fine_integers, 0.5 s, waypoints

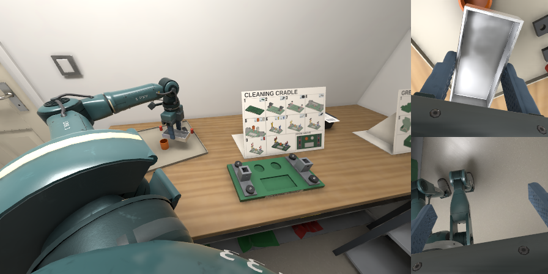R 329 -319 321, 0 0 -100, 0 -100 0, 110. L 320 552 96, 0 0 -100, 85 52 0, 53. Base. Head 49 37. Camera 86 66 467, 52 61 -60, 76 -65 0
32899,-31864,32136,31409,9,3,11000,32019,55225,9632,-15322,-27412,4,5336,0,0,0,8622,6484

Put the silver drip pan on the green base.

32894,-31864,32162,31416,10,4,11000,37491,41707,10496,-25181,-18835,15,4554,15,-2,1,8620,6484
